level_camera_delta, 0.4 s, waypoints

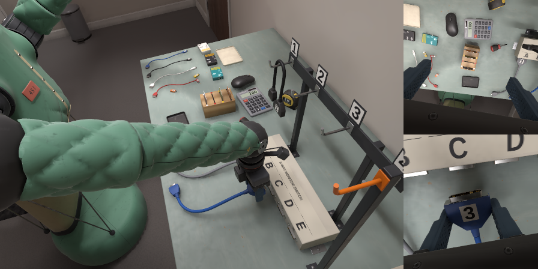R 68 707 401, 7 99 -8, 34 -10 -94, 54. L 98 301 870, 0 100 0, 17 0 -99, 110. Camera 775, -9 74 66, 99 12 0

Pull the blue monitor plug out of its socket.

R503438498478477487488 L502501500
